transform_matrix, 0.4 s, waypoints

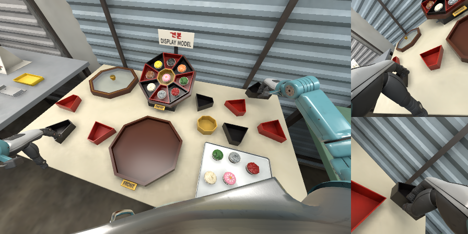R 508 -561 90, 21 -9 -97, 90 -37 23, 0, tips 15 39 124, 20 52 126, 5 53 125. L 407 391 101, 0 0 -100, -100 5 0, 96, tips 15 12 123, 21 -106 124, 4 -106 125. Base. Head -13 53. Camera 131 -17 534, 59 -13 -79, -22 -98 0
right matrix: 0.377 0.902 0.209 0.508 0.926 -0.367 -0.087 -0.561 -0.002 0.226 -0.974 0.090; gripper: 0.000; thumb: 0.015 0.039 0.124; index: 0.020 0.052 0.126; middle: 0.005 0.053 0.125
left matrix: -0.053 -0.999 -0.001 0.407 -0.999 0.052 0.001 0.391 -0.001 0.002 -1.000 0.101; gripper: 0.096; thumb: 0.015 0.012 0.123; index: 0.021 -0.106 0.124; middle: 0.004 -0.106 0.125
base: 0.000 0.000 0.000
head: -0.224 0.917

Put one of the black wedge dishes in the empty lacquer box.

right matrix: -0.041 0.973 0.226 0.443 0.999 0.039 0.015 -0.426 0.006 0.226 -0.974 0.090; thumb: 0.016 0.052 0.120; index: 0.020 0.043 0.122; middle: 0.004 0.048 0.123
